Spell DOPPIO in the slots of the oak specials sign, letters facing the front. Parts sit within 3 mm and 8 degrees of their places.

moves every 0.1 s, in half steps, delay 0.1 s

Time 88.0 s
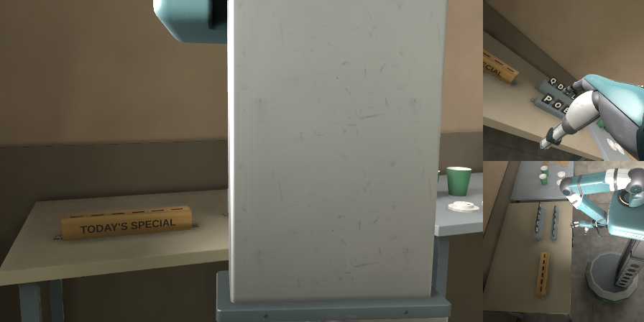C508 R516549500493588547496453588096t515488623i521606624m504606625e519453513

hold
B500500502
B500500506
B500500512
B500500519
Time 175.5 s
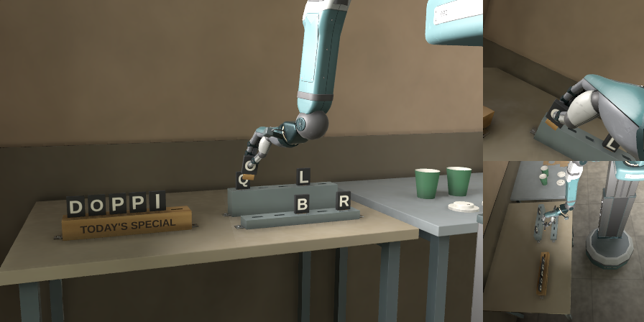C508 R505546561452582532475453584005t516535624i520557624m504553625e552432505

B545500500
B532500501
B518500501
hold
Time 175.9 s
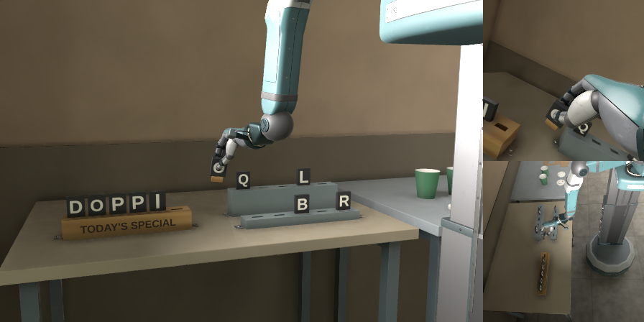C508 R486546555452582532475453584005t516535624i521557624m504553625e533432500

hold
hold
hold
hold
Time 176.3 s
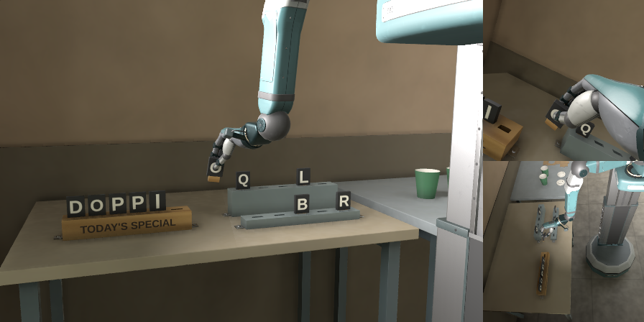C508 R485546555452582532475453584005t516535624i521557624m504553625e532432499

hold
hold
R479502493500496500500
R454504487503490499500
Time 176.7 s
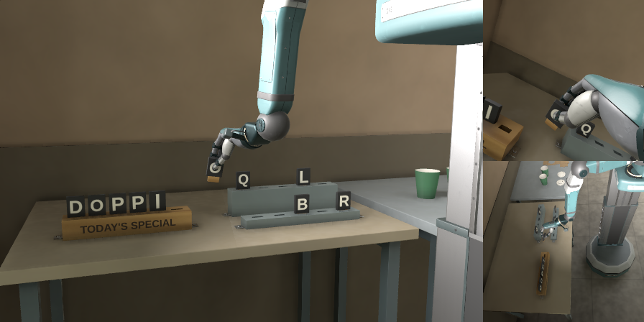C508 R485546555452582532475453584005t516535624i521557624m504553625e532432499

R427506477505486498500
R411508473505482498500
R410526472505482498500
R421546475503486499500
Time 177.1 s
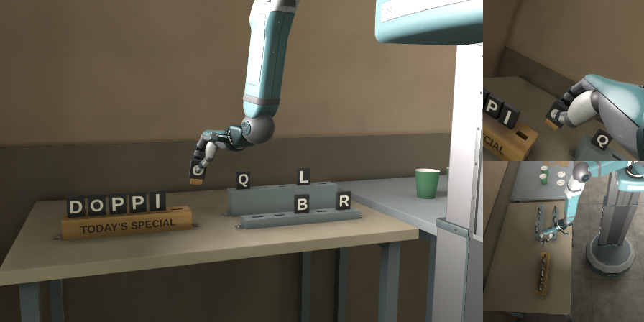C508 R471547551450582529467451580005t516535624i521557624m504553625e526435495

R452558484502492501500
R483556493
R501540498
R503520499500500500500
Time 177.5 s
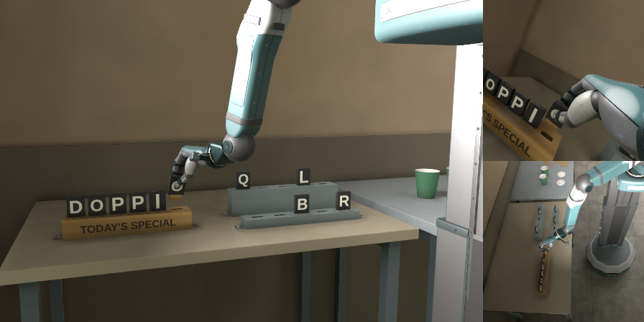C508 R460558548448581527461450577005t516535624i521557624m504553625e523448490

R500506500t498514495
hold
hold
hold
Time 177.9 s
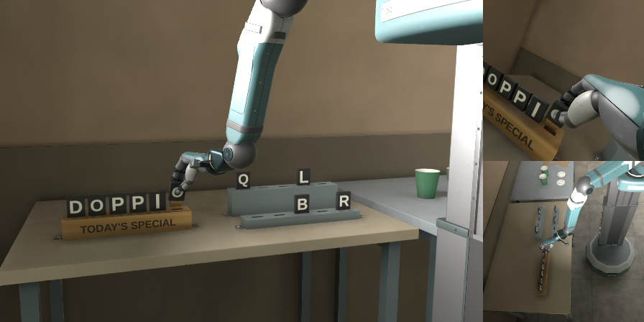C508 R460561548448581527461450577005t515535624i521557624m503553626e523451490

hold
R500504500
R503508499
R509512495
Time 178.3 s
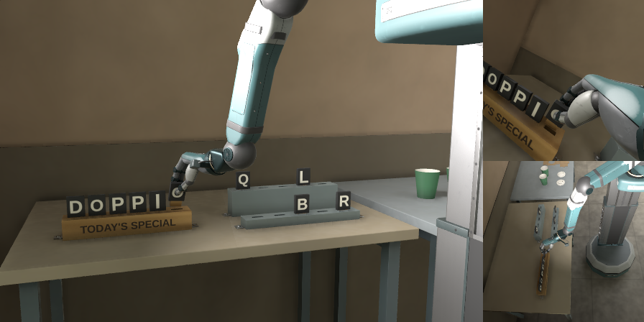C508 R460561548448581527461450577005t515535624i521557624m503553626e523451490

R511512494498502499500
R504510502490502493500
R493506510481502488500
R492502509485502489500
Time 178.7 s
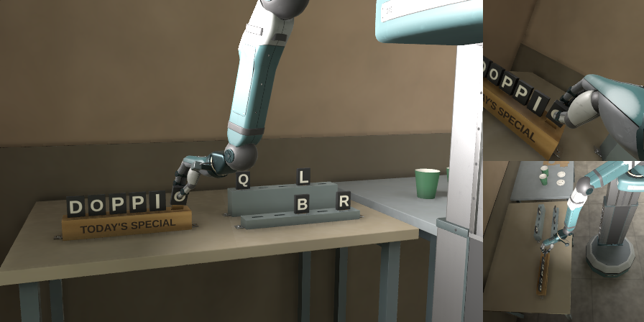C508 R462563547451584524461454580005t515535624i521557624m503553626e524452490

R496500505492500494500
R499500502497500497500
hold
hold
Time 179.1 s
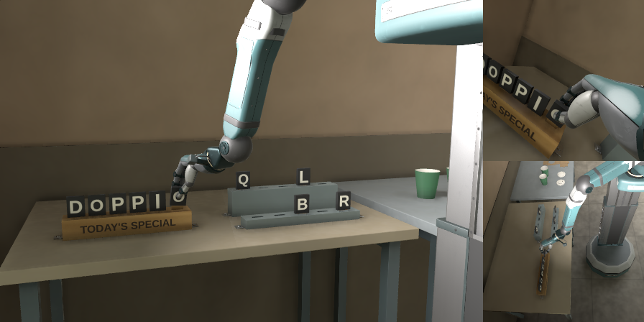C508 R461564548455587519459461582005t515535624i521557624m503553626e523449491

R495504507486502492500
R488508512476504485500
R487508514475502483500m501493496
R492508509480502485500
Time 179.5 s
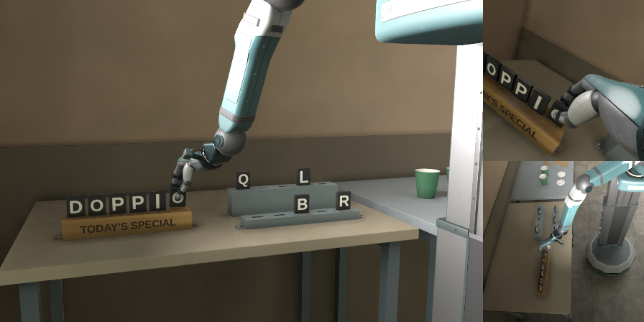C508 R460565550461592510458473587005t515535624i521557624m503553626e523448491

R496504505489500491500
hold
hold
R500502500t499510497i500496499m501495498
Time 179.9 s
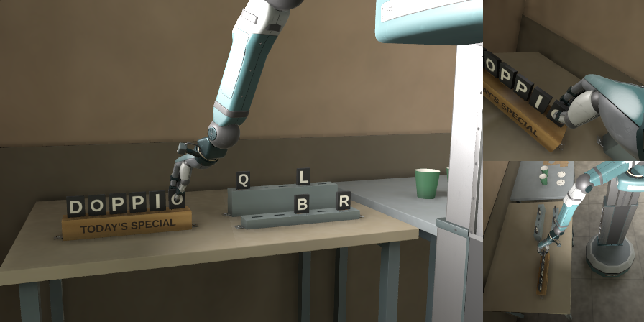C508 R459566550466594504457481589005t515535624i521557624m504553625e523448491

Rt500503499i500499500m500498499
R500500500t500499500i500501500m500501500
R500496500t500497500i500503500m500503500
R500486500t500495500i500505500m500505500
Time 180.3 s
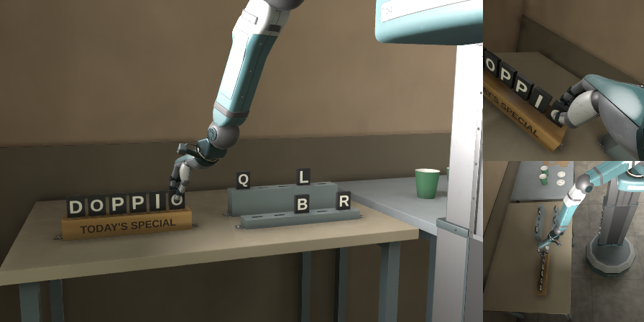C508 R459566550466594504457481588008t515533624i521558624m504554626e523448491

R500474500t500484500i500517501m500521499
R500456500501500503500t500488500i500514501m500517499
R502440496502502505500m500513500
R506426487505504513500
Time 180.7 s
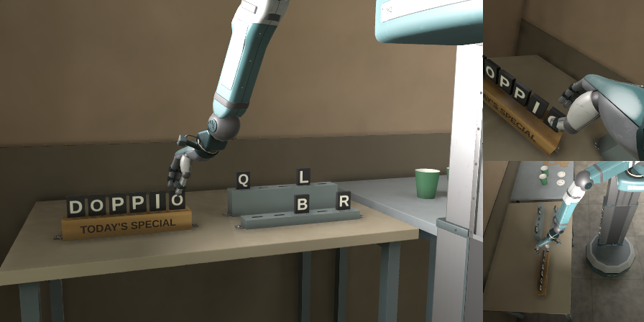C508 R459559550465594505458480588037t515520624i521572625m504572625e523442491

R512422472507506520500
R519432451508506527500
R522446433508504527500i500501500
R523458425508502527500
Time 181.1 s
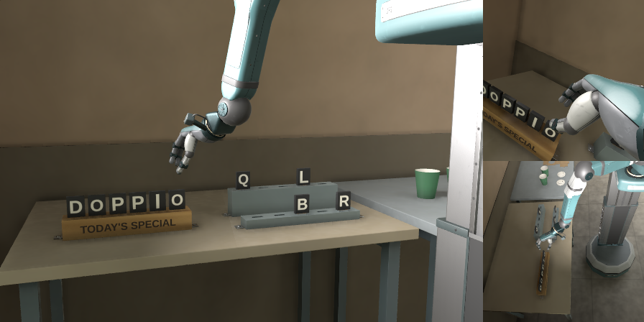C508 R462544543452587511465470589040t515519624i521574625m504575625e522428491

R522466429506500527500
R518476442504500521500
R512484457503500514500
R506492476
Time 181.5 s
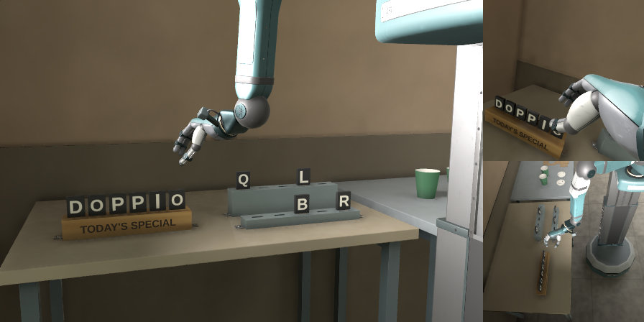C508 R466537531438577515472461588040t515519624i521574625m504575625e520423488

R499498491501500503500
hold
hold
hold
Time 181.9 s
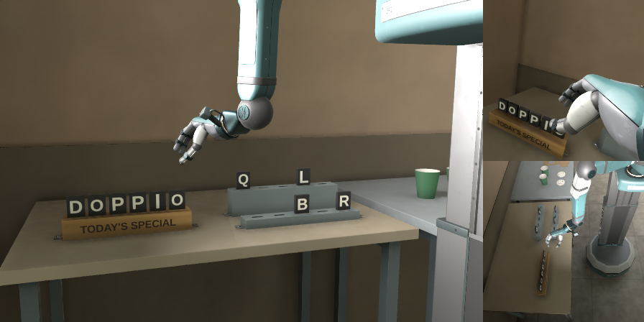C508 R466536529437576515472460587040t515519624i521574625m504575625e520423488

hold
hold
hold
hold
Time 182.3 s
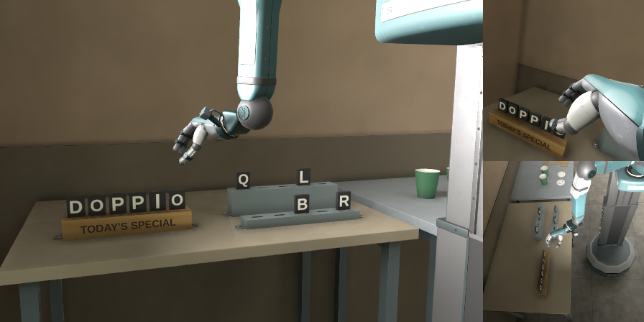C508 R466536529437576515472460587040t515519624i521574625m504575625e520423488

hold
hold
hold
hold
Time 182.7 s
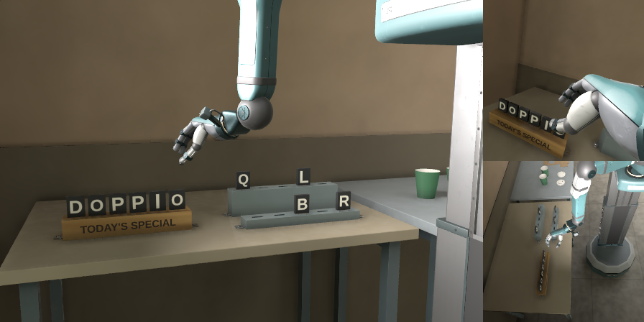C508 R466536529437576515472460587040t515519624i521574625m504575625e520423488

done
